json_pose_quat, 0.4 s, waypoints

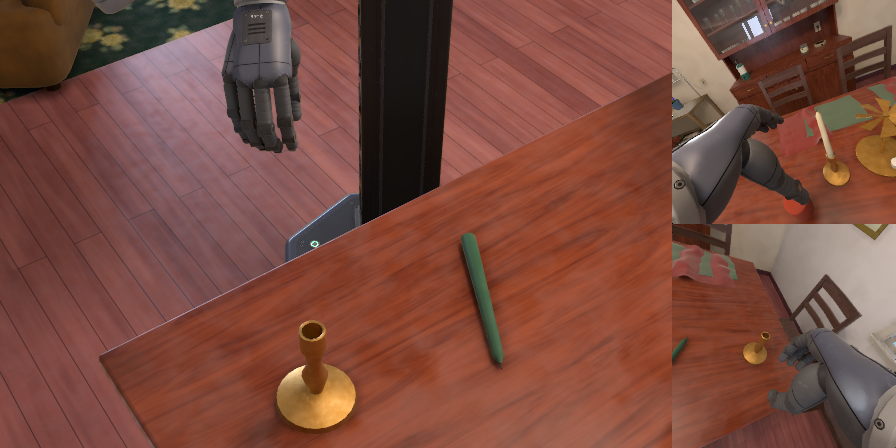R 510 -193 279, 9 15 -98, 98 -16 7, 45, tips 15 17 124, 21 76 126, 4 79 125, -12 78 122, -28 79 110. L 415 502 377, 38 -4 -92, -72 -64 -27, 96, tips 15 12 123, 21 -106 124, 4 -106 125, -13 -107 122, -28 -104 102. Camera 1384 -157 963, -72 1 -70, 4 100 -2
{"right": {"position": [0.510, -0.193, 0.279], "rotation": [0.029, -0.758, -0.646, -0.086], "gripper": 0.045, "thumb": [0.015, 0.017, 0.124], "index": [0.021, 0.076, 0.126], "middle": [0.004, 0.079, 0.125], "ring": [-0.012, 0.078, 0.122], "little": [-0.028, 0.079, 0.110]}, "left": {"position": [0.415, 0.502, 0.377], "rotation": [0.064, -0.886, 0.420, -0.186], "gripper": 0.096, "thumb": [0.015, 0.012, 0.123], "index": [0.021, -0.106, 0.124], "middle": [0.004, -0.106, 0.125], "ring": [-0.013, -0.107, 0.122], "little": [-0.028, -0.104, 0.102]}}

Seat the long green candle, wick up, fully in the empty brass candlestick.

{"right": {"position": [0.514, -0.113, 0.224], "rotation": [0.012, -0.608, -0.792, -0.059], "gripper": 0.039, "thumb": [0.015, 0.021, 0.124], "index": [0.021, 0.073, 0.126], "middle": [0.004, 0.076, 0.125], "ring": [-0.012, 0.075, 0.122], "little": [-0.028, 0.076, 0.110]}, "left": {"position": [0.415, 0.503, 0.377], "rotation": [0.064, -0.886, 0.420, -0.187]}}
